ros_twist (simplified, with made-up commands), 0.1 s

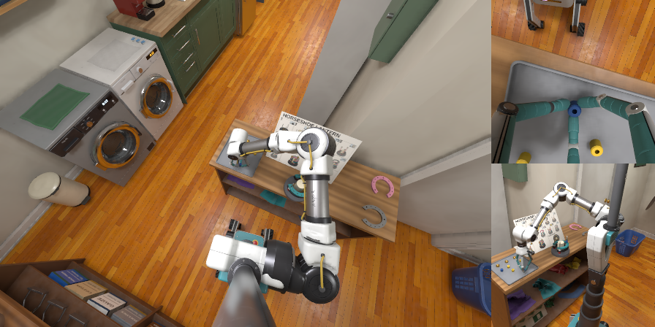R 484 155 21, 0 0 -100, 40 92 0, 14, tips 0 -11 198, 12 6 198, -12 8 199. Base. Camera 59 13 1014, 40 10 -91, 25 -97 0

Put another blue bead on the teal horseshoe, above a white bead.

twist: {linear: {x: -0.011, y: -0.044, z: 0.193}, angular: {x: 0.00, y: 0.00, z: 0.00}}
gripper: {position: 0.000}
thumb: {thumb_x: 0.000, thumb_y: 0.000, thumb_z: 0.000}
index: {index_x: 0.000, index_y: 0.000, index_z: 0.000}
middle: {middle_x: 0.000, middle_y: 0.000, middle_z: 0.000}
cmd_vel: {linear: {x: 0.000, y: 0.000}, angular: {z: 0.00}}
